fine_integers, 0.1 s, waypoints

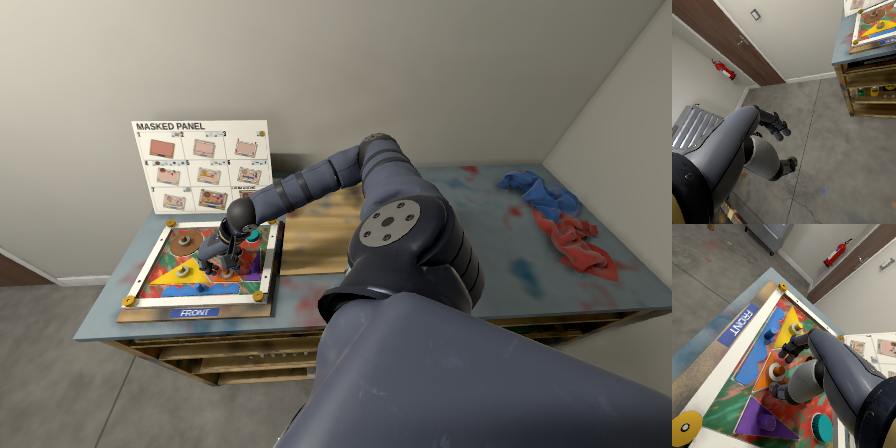R 497 -251 924, 0 0 -100, 89 46 0, 41, tips 15 19 124, 23 76 125, 6 75 126, -10 41 64, -22 40 58. L 376 481 1241, 0 0 -100, -94 34 0, 34, tips 15 -22 124, 24 -72 126, 6 -71 125, -10 -40 66, -22 -39 60. Base. Head -65 49. Camera 84 -71 1498, 28 -59 -75, -91 -42 0
49673,-25063,92378,16336,26761,-21,4086,1503,1949,12446,2308,7603,12530,590,7468,12557,-987,4100,6391,-2196,4002,5787,37599,48145,124125,17977,-25721,38,3402,1495,-2247,12400,2373,-7172,12574,630,-7125,12518,-972,-3999,6590,-2159,-3877,5987,0,0,0,-11331,8548

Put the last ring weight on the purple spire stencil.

48286,-26816,96378,16415,26836,42,4454,1503,1727,12448,2369,7730,12529,592,7691,12560,-989,4102,6521,-2156,4003,5704,37637,48210,124124,17994,-25732,50,3334,1506,-2227,12402,2383,-7218,12574,625,-7054,12524,-980,-4025,6547,-2105,-3953,5905,1,-8,1,-11299,8548
